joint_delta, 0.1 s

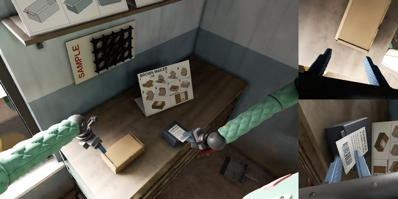R joints 59 63 -114 126 -15 -58 12, 574 -280 90, 75 10 -65, 64 9 76, 27. L joints 84 45 -113 98 100 -54 -23, 739 187 163, -12 -30 -95, -92 -32 22, 70. Torso joints 917. Base. Camera 199 342 1026, 55 -46 -69, -59 -81 7

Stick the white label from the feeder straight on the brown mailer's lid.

R503503502503503501498487 L499499500498501500498500 B500500500
